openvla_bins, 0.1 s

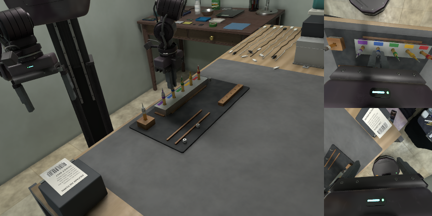R -303 -19 695, 24 88 42, -96 27 -1, 110. L 38 -89 960, 13 83 54, 65 -48 59, 11. Base. Camera 539, -13 -83 -54

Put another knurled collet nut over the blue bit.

128 128 128 128 128 128 255 129 129 128 128 128 128 0 128 128 128
